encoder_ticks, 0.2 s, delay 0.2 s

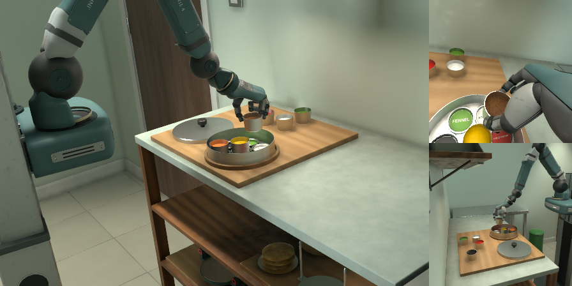R joints -1 30 130 -23 34, 562 42 133, 17 34 -92, 90 -43 1, 30, tips 15 16 124, 15 77 125, 6 44 63. Torso joints 730. Camera -67 -1126 606, 37 85 -38, 90 -43 -10
2035,2387,3528,1790,2439,30,15,16,124,15,77,125,6,44,63,730

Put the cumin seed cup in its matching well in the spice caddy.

2052,2365,3677,1668,2439,15,16,36,120,17,57,122,6,44,63,730
